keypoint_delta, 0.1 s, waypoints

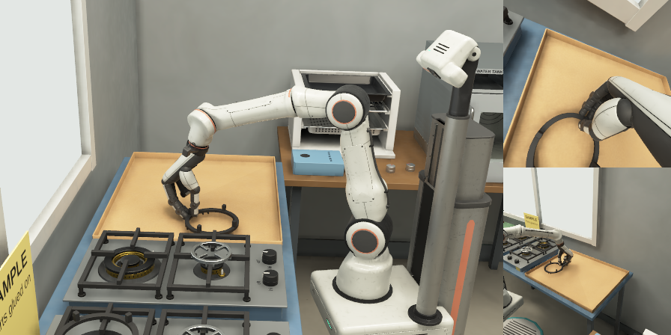R -157 839 1693, 30 94 -15, -85 33 40, 6, tips 21 52 176, 33 79 178, 8 79 177, -14 58 84, -30 57 76. Base. Camera 1676, 1 38 93, 100 -3 0

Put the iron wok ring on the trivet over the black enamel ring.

R499494500497501502507498497t503529489i498487495m499486494r500500498l501500499 B500500500
